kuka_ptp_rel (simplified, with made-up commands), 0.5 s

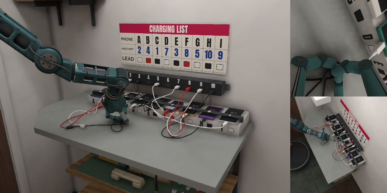R joints 13 38 38 30 -94 7, 597 -13 9, 45 24 -86, 78 -57 25, 7, tips 0 -14 137, -5 -3 127, -13 8 137. Torso joints 786. Base. Camera 146 -1018 491, 46 82 -33, 87 -50 -3

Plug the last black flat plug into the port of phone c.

PTP_REL {A1 0.03, A2 -0.21, A3 0.03, A4 0.06, A5 0.36, A6 -0.30}
GRIP(0.0)
SET_thumb({thumb_x 0.0, thumb_y 3.8, thumb_z -1.5})
SET_index({index_x -4.7, index_y -2.3, index_z -3.3})
SET_middle({middle_x 3.0, middle_y -6.0, middle_z -3.4})
